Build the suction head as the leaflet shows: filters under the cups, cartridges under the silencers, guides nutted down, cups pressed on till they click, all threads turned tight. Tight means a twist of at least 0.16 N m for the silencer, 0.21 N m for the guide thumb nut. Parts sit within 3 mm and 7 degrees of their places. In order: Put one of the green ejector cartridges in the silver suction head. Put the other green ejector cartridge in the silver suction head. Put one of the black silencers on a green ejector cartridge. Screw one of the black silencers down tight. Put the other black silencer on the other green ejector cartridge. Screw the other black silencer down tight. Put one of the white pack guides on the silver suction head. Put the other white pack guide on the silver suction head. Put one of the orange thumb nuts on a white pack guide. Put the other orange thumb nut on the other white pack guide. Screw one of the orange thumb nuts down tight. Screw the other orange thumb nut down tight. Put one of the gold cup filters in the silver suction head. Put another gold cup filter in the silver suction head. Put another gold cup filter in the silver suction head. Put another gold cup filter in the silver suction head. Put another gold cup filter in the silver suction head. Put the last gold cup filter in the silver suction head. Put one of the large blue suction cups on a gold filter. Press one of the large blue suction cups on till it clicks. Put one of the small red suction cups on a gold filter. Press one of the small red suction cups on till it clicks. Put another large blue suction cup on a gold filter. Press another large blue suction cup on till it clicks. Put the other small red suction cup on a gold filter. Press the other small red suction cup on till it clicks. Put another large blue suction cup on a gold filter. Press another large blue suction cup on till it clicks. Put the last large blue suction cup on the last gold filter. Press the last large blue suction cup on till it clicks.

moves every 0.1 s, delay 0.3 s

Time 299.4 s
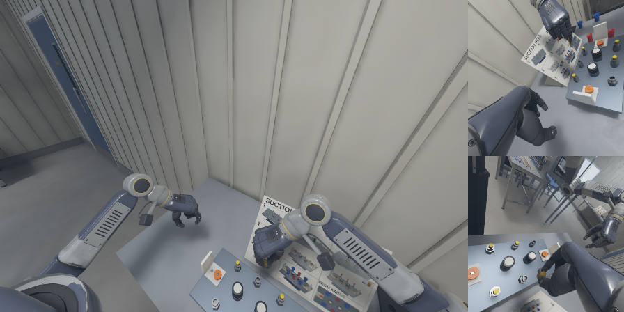C532 R522637308500600499402500480002t515534624i516556625m507545563r490543556l478541551e602607268 L459630339500600500404500473022t515479624i515427625m506457574r490460566l479461560e396608274

R501517498
R501504498500499500500
R501499499
hold
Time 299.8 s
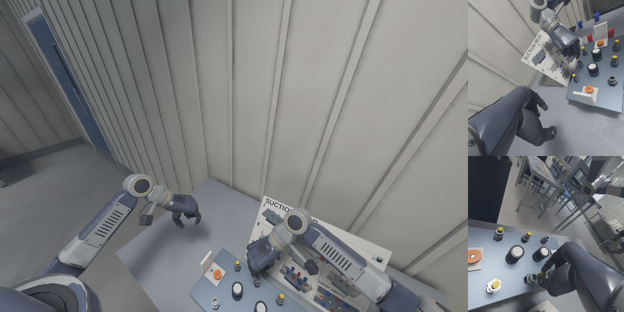C532 R521654308500600500406500465002t515534624i516556625m507545563r490543556l478541551e598611267 L458630339500600500404500473022t515479624i515427625m506457574r490460566l479461560e396608274

hold
R500500498500500502500
R500501498500500504500
R500503498
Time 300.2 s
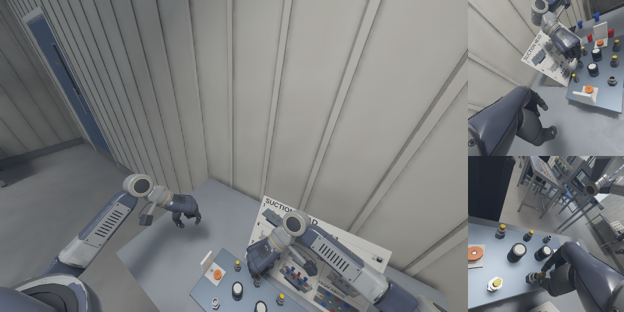C532 R521654308500600500406500465002t515534624i516556625m507545563r490543556l478541551e598611267 L459630339500600500404500473022t515479624i515427625m506457574r490460566l479461560e396608274

R501505499
R501505499
R500505499
R500505499
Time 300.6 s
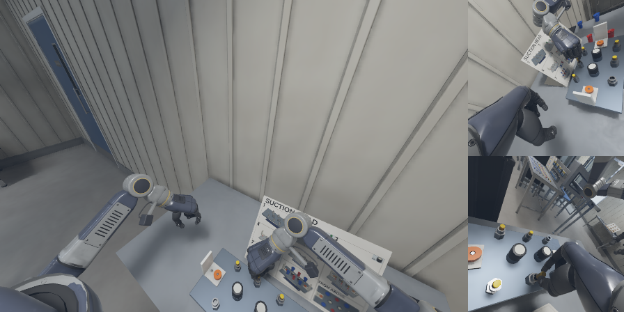C532 R521655308496600500406497465002t515534624i516556625m507545563r490543556l478541551e598613265 L458630339500600500404500473022t515479624i515427625m506457574r490460566l479461560e396608274

R500505498
R501505499
R501505499
R500505499
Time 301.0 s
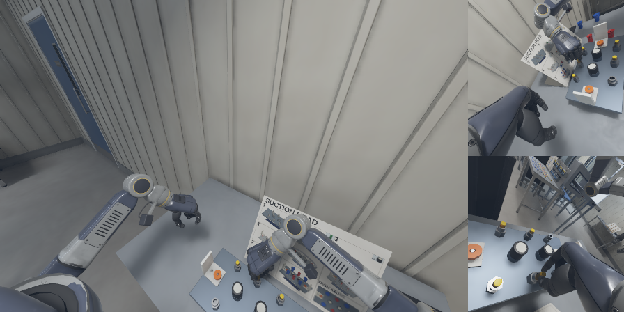C532 R521658308496600500406497465002t515534624i516556625m507545563r490543556l478541551e597614264 L459630339500600500404500473022t515479624i515427625m506457574r490460566l479461560e396608274

R501505499
hold
hold
hold
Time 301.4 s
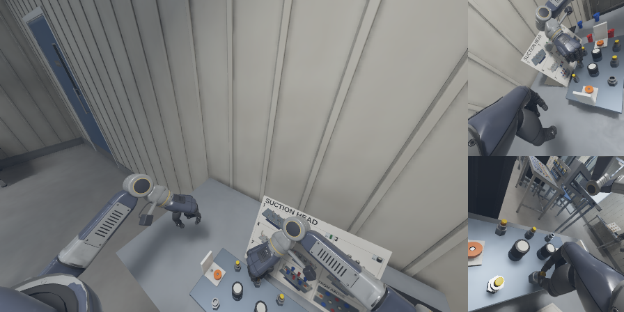C532 R521660308496600500406496465002t515534624i516556625m507545563r490543556l478541551e597615264 L459630339500600500404500473022t515479624i515427625m506457574r490460566l479461560e396608274

R500501499t501506498i501494498
Rt500499500i500499500
Rt500499500i500502500
R501499499500501500500t500498500i500503500
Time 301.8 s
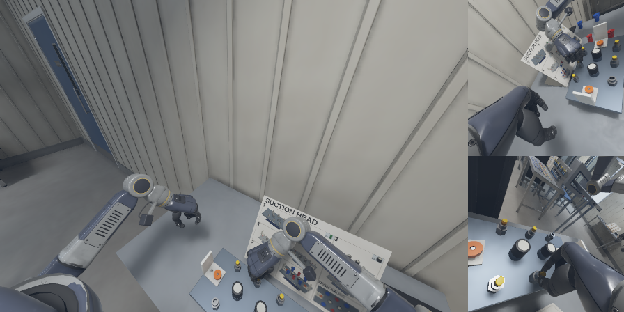C532 R521660308496600500406496465002t516534624i516556625m507545563r490543556l478541551e597615264 L459630339500600500404500473022t515479624i515427625m506457574r490460566l479461560e396608275

R501488499t500497500i500504500e504494504
R500474499500502500500t500492500i499510500m500500502r500499502l500499502e506490506
R500460498499508500500i499510500m500497504r500497503l501497503e509489504
R501450498499514500500t500496500m500499504r500498506l500499505e511487502
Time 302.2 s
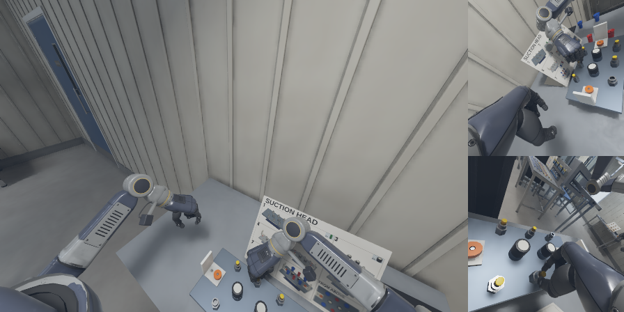C532 R521658308496600500406497466006t515531624i516559625m507545563r490543556l478541551e598614264 L459630339500600500404500473022t515479624i515427625m506457574r490460566l479461560e396608274

R505446498500516500500m500499507r500499504l500499503e513485501
R511449497500516500500i500501500l500500502e515485498
R527461495499517500500m500500505r500500502l501500502
R542474494499517500500
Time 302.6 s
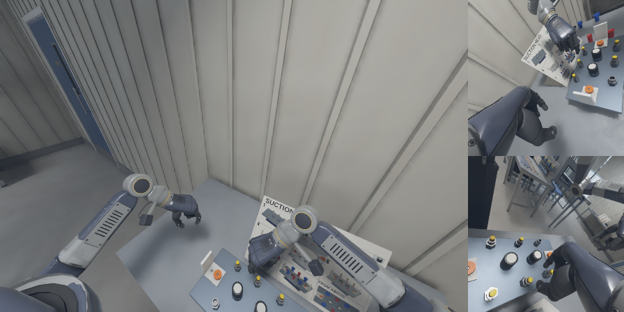C532 R522638308497600500402497483017t515525624i515569626m507544568r490541561l478539556e603608265 L459630339500600500404500473022t515479624i515427625m506457574r490460566l479461560e396608274

R550487493499516500500m500500502r500500502
R553496492499516499500r500500502l500500502e518503457
R554500492499516499500r500500502e514503456
R553500492499516499500r500500502e510504457
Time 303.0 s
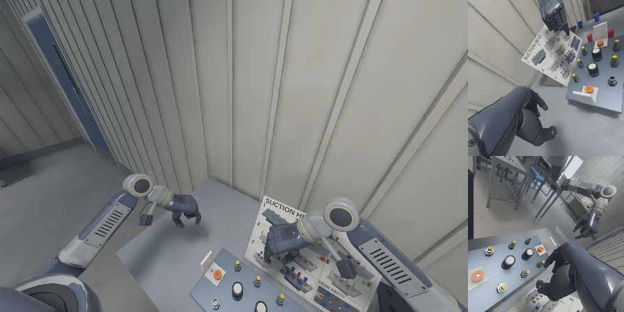C532 R538625306497600500400497509017t515525624i515569626m507543573r490541563l479539558e611607254 L459630339500600500404500473022t515479624i515427625m506457574r490460566l479461560e396608274

R553500492499516499500e506503460
R553500493500516499500e503502463
R554500493500516500500e501501467
R554499493499516500500e500500471
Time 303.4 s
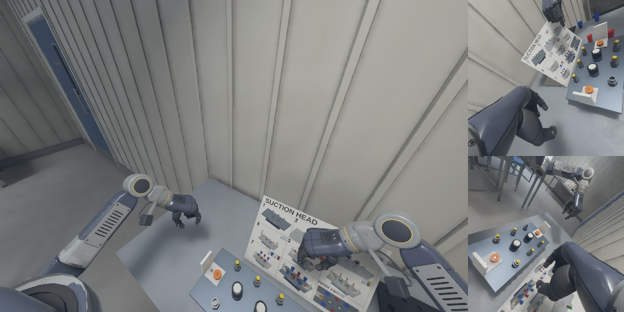C532 R561626303497600500406497534017t515525624i515569626m507543574r490540566l479539559e616608234 L458630339500600500404500473022t515479624i515427625m506457574r490460566l479461560e396608275

R553499492499516499500e500498475
R553500492500516499500e500497477
R553500493500517499500e500496481
R553499493499517499500e501495485
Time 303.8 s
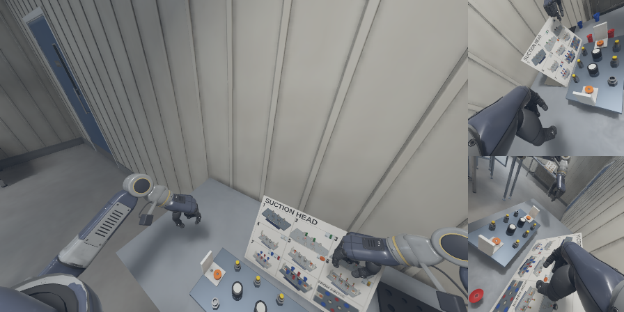C532 R585625300497600500417498556017t515525624i515569626m507543574r490540566l479539559e615609220 L458630339500600500404500473022t515479624i515427625m506457574r490460566l479461560e396608275

R553499493499516499500e501494488
R553500493500516499500e502493490
R553500492500516499500e503493491
R553499492500517499500e504492494
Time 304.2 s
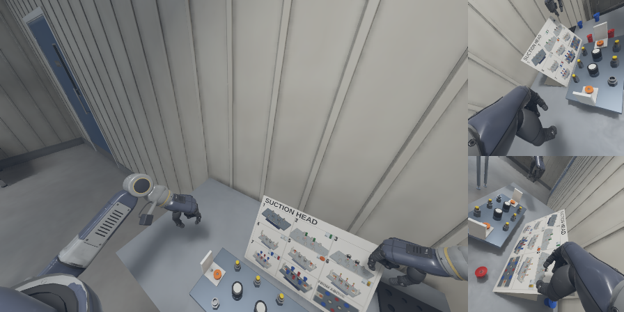C532 R609625298497600500434499575017t515525624i515569626m507543574r490540566l479539559e615607213 L458630339500600500404500473022t515479624i515427625m506457574r490460566l479461560e396608275

R553499493500517499500e505491497
R553500493500516499500e506490500
R552500493500516499500e507489502
R552499493500516499500e508487503
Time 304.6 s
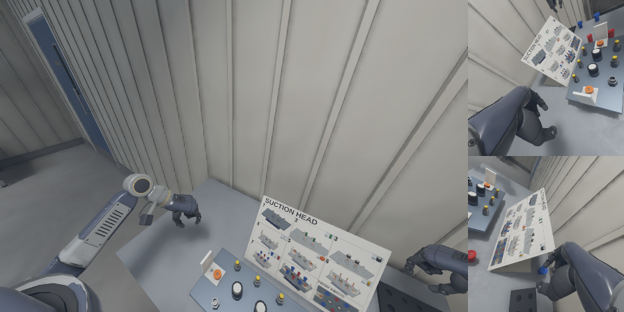C532 R633625295498600500455499589017t515525624i515569626m507543574r490540566l479539559e617603210 L458630339500600500404500473022t515479624i515427625m506457574r490460566l479461560e396608275

R552500493500517499500
R551504493500517499500
R544518494499516499500
R534532495500516499500
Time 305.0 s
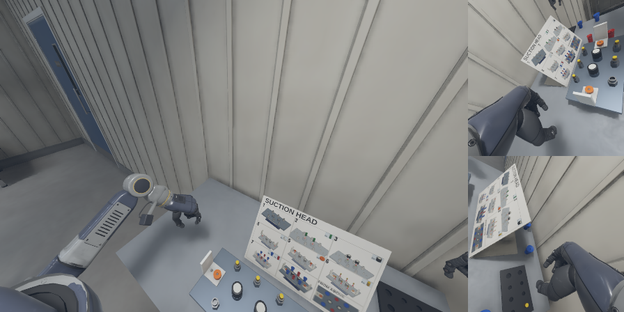C532 R657626292498600500479499598017t515525624i515569626m507543574r490540566l479539559e620598211 L458630339500600500404500473022t515479624i515427625m506457574r490460566l479461560e396608275

R519544497500517499500e491517499
R506551499500517498500e485524495
R499554499500516498500e482528496
R497554500500516499500e481527498
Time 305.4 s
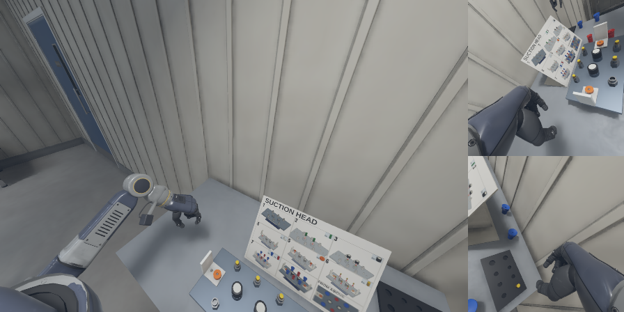C532 R672636290498600500501500600017t515525624i515569626m507543574r490540566l479539559e620599214 L458630339500600500404500473022t515479624i515427625m506457574r490460566l479461560e395608275

R498554500500517499500e481525501
R498552500500516499500e482522504
R498543500501512499500e486517505
R498531500500507499500
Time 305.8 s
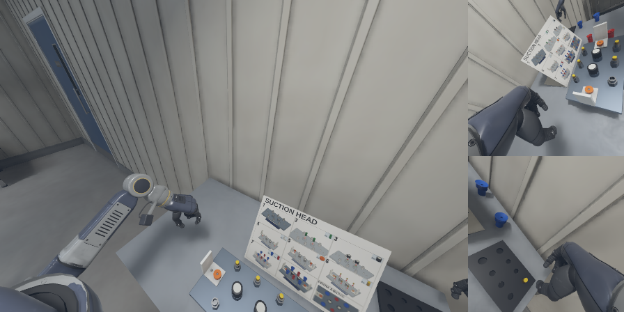C532 R673663290499600500530500596017t515525624i515569626m507543574r490540566l479539559e612612213 L458630339500600500404500473022t515479624i515427625m506457574r490460566l479461560e396608275

R499516500500504499500
hold
R499499499
hold
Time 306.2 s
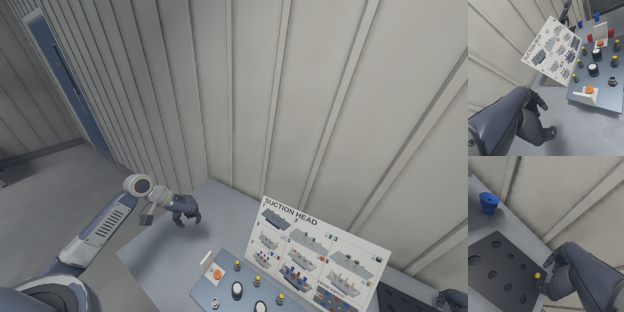C532 R673677291500600500542500591017t515525624i515569626m507543574r490540566l479539559e607617215 L458630339500600500404500473022t515479624i515427625m506457574r490460566l479461560e396609275

R499501499t500503500i500495500
R499509499t500504500
R499516498t500504500i500494500
R499512498t499504500i500494500
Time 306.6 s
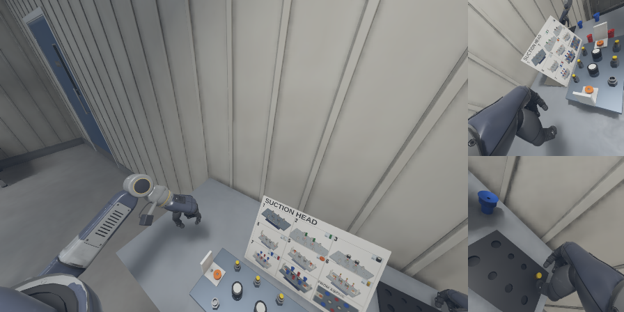C532 R673678291500600500542500591016t515525624i515568626m507543574r490540566l479539559e607618215 L458630339500600500404500473022t515479624i515427625m506457574r490460566l479461560e396609275

R499504499500499500500i500494500
Rt500503500i501494500
R500498499500501500500t500503500i501494500
R500499499500501500500t500504500i501494500
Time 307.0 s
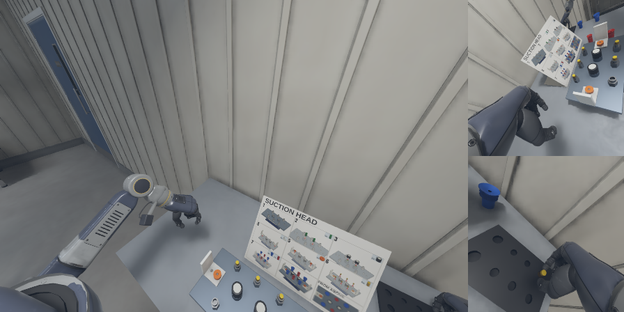C532 R673683290500600500541500591007t515530624i515560626m507543574r490540566l479539559e606619216 L458630339500600500404500473022t515479624i515427625m506457574r490460566l479461560e396608275

Rt500502500i500498499
Rt501504499i501494498
R499498499t501509497i502489495m500500497r500500497l500500498
R499491499t501512496i502486495l501500497
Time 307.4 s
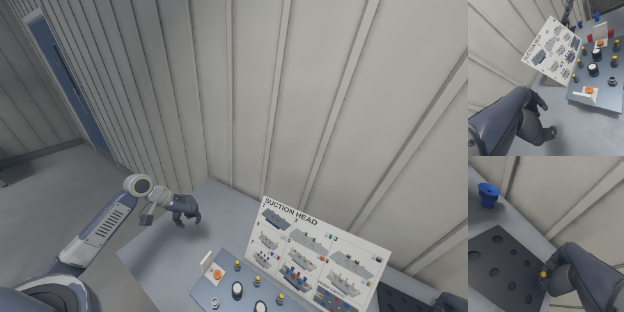C532 R673683290500600500542500591003t515532625i516557626m507543574r490540566l479539559e606618216 L458630339500600500404500473022t515479624i515427625m506457574r490460566l479461560e396609275

R499482499m500500497r500500497
R499470499t501512496m500500497r500500497l501501497
R499460499i502487495m500500497e507491490
R500456499m500500497r500500497l500500498e510488490
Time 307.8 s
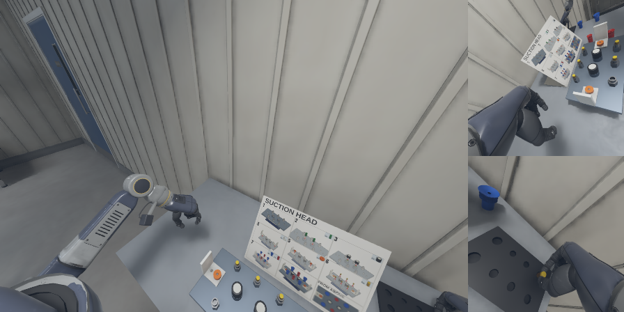C532 R673679290500600500542500591001t515533624i516555626m507543571r490540563l479539557e606618215 L458630339500600500404500473022t515479624i515427625m506457574r490460566l479461560e395609275

R500458499m500500497r500500497l500500498e510487493
R499467500
R499477499m500500497r499501498l500501498
R499488499
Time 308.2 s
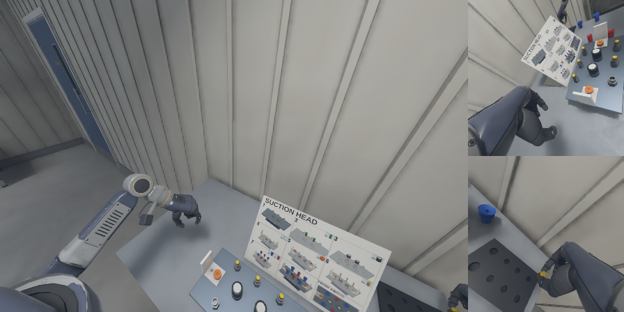C532 R673661290500600500542500591001t515533624i516555626m507544567r491540559l479540554e610613211 L458630339500600500404500473022t515479624i515427625m506457574r490460566l479461560e396608275

hold
Rm500501498r500501499l500501499
hold
B499500500
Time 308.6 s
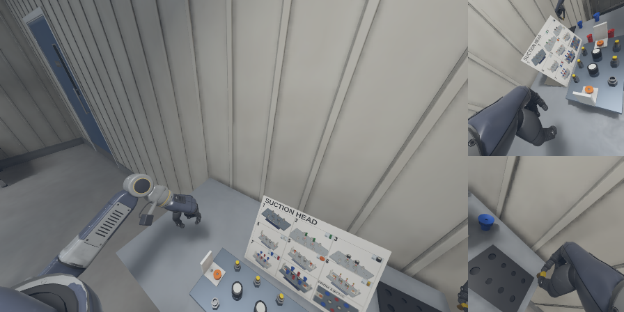C532 R673655290500600500542500591001t515533624i516555626m507544565r490541557l479541552e611612210 L458630339500600500404500473022t515479624i515427625m506457574r490460566l479461560e396608275

Rr500501499 B492503500
B480508500
B467512500
B456516501
B448519501
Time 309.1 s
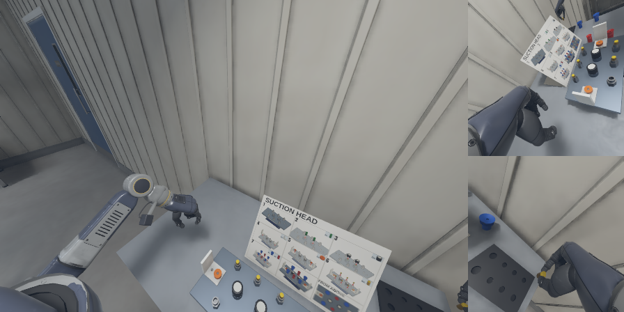C532 R672656289500600500542500591002t515533624i516555626m507545563r490542556l478542551e610612209 L458630339500600500404500473022t515479624i515427625m506457574r490460566l479461560e395608274

B446520501
R500500501 B449518500
B456516500
B466512501
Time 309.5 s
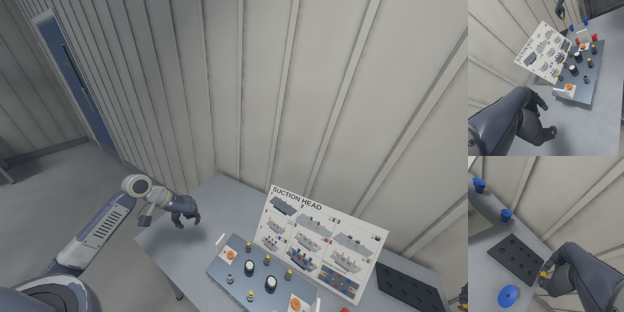C532 R673654290500600500542500591002t515533624i516555626m507545563r490543556l478542551e611612210 L458630339500600501404500473022t515479624i515427625m506457574r490460566l479461560e396609275

B478508501
hold
hold
hold
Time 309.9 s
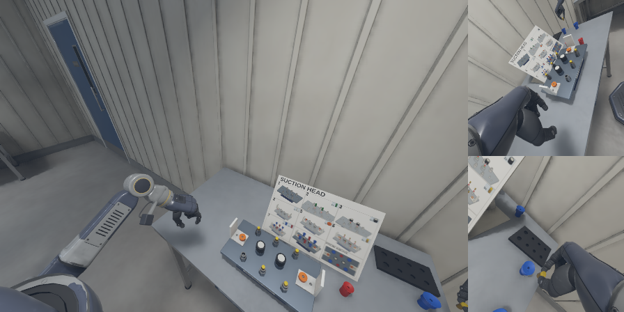C531 R673654291500600500542499591002t515533624i516555626m507545563r490543556l478542551e612612212 L459630340500600501404500473022t515479624i515427625m506457574r490460566l479461560e397609277

hold
hold
hold
R498486498500496500500 L498499497
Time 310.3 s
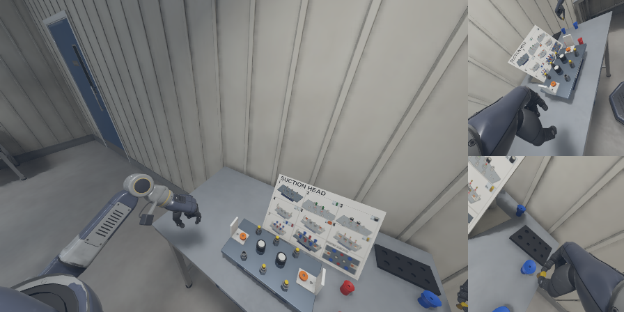C532 R673655290500600500542500591002t515533624i516555626m507545563r490543556l478542551e610612209 L458631339500600500404500473022t515479624i515427625m506457574r490460566l479461560e395608274

R497476501500491500500
R488468504500486500500
R477465505500483500500
R465474507500482500500e502495495
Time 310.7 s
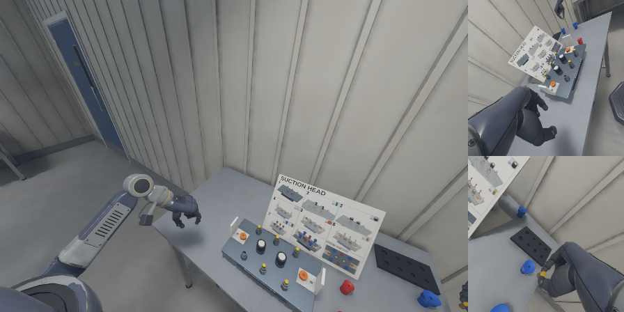C532 R673650291500600500536500593002t515533624i516555626m507545563r490543556l478542551e613610211 L459630339500600500404500473022t515479624i515427625m506457574r490460566l479461560e396609275

R455486509500482500500e498501495
R450495510500482501500e495506498
R451499510500482501500e494508500
R451500511500482501500e495507502
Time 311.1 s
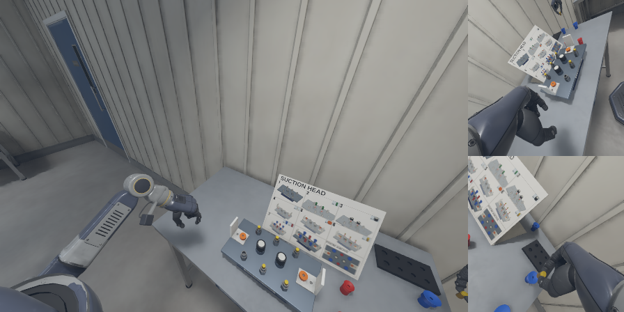C532 R658639294501600500510500600002t515533624i516555626m507545563r490543556l478542551e613608208 L458630339500600500404500473022t515479624i515427625m506457574r490460566l479461560e395608275

R451500512500482501500e496506503
R451500511500482500500e497506505
R451500510500482500500e498505507
R451499510500482501500e499504509
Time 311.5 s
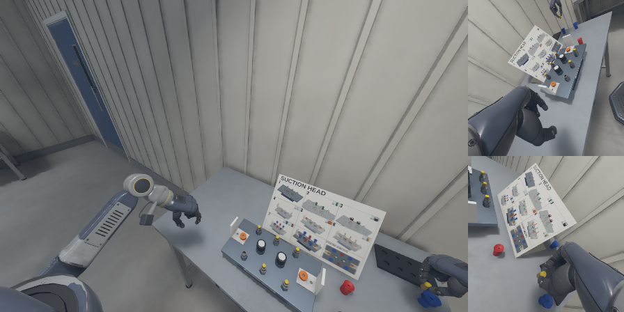C532 R636639299500600500482500598002t515533624i516555626m507545563r490543556l478542551e611611208 L459630339500600500404500473022t515479624i515427625m506457574r490460566l479461560e396608275

R451499511500482501500e501503511
R452500511500482500500e502503513
R452500511500482500500e502502516
R452499511500482501500e503501518
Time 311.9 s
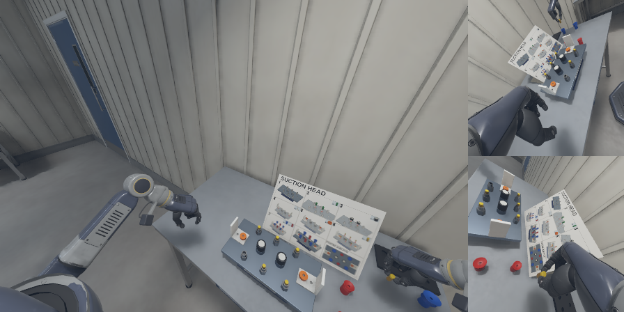C532 R615639304500600500456500590002t515533624i516555626m507545563r490543556l478542551e611613212 L459630339500600500404500473022t515479624i515427625m506457574r490460566l479461560e396608275

R451499511500482501500e503500521
R451500511500482500500e503499523
R452500510501482500500e503498526
R452499510501482501500e503498529
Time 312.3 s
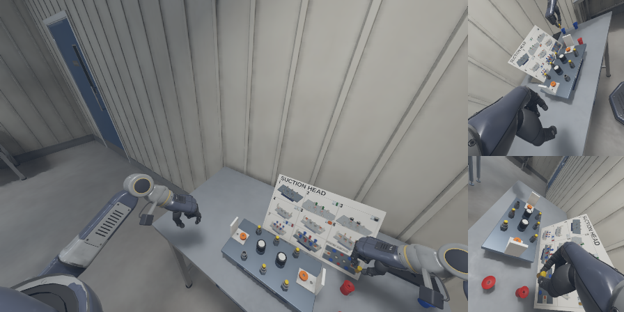C532 R593639309500600500433500574002t515533624i516555626m507545563r490543556l478542551e612613220 L459630339500600500404500473022t515479624i515427625m506457574r490460566l479461560e396608275

R452499511500482501500e502497533
R452500511500482500500e499496536
R451500510500482500500e497495538
R451499510500482500500e494494540
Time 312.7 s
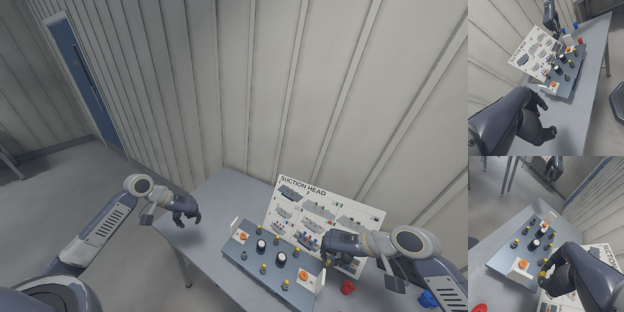C532 R572639314500600500415500552002t515533624i516555626m507545563r490543556l478542551e613612233 L459630339500600500404500473022t515479624i515427625m506457574r490460566l479461560e396608275

R452499511501483500500e491493541
R452500511501483501500e488493542
R452500510500482501500e484492543
R452499510500482500500e479490544
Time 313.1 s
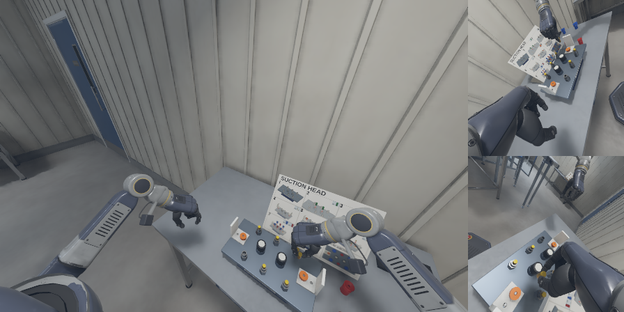C532 R553639318501600500405501530002t515533624i516555626m507545563r490543556l478542551e612610246 L459630339500600500404500473022t515479624i515427625m506457574r490460566l479461560e396609275

R452499510501482500500e475490542
R453502510501482501500e471490540
R454505510500482501500e467491537
R461517508500482500500e465496530
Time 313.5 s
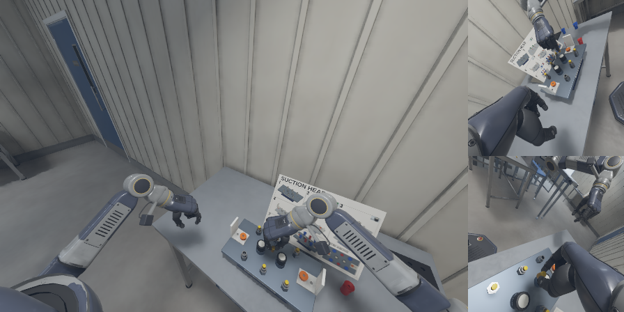C532 R529639324501600500400501499002t515533624i516555626m507545563r490543556l478542551e601605270 L459630339500600500404500473022t515479624i515427625m506457574r490460566l479461560e396609274

R470529506501483500500e468501520
R484532502501488501500e478505510
R496527499501492501500
R502514499
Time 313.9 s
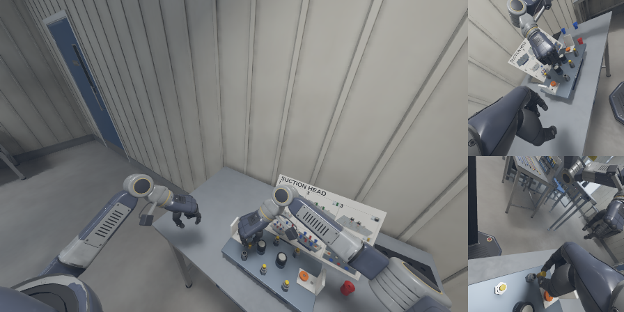C532 R511647328501600500404501472002t515533624i516555626m507545563r490543556l478542551e587603283 L459630339500600500404500473022t515479624i515427625m506457574r490460566l479461560e396608274

R502503499
hold
hold
hold
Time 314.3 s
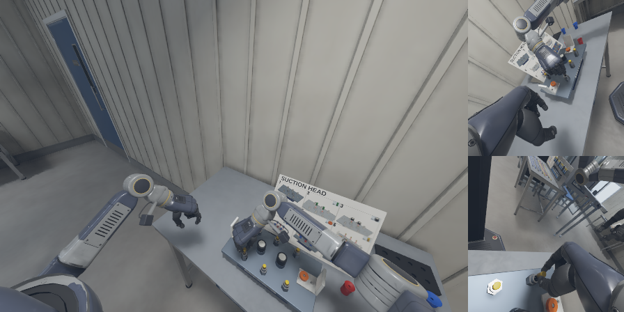C532 R510654328500600500406500465002t515533624i516555626m507545563r490543556l478542551e584604283 L459630339500600500404500473022t515479624i515427625m506457574r490460566l479461560e396608274

hold
R502500498
hold
hold
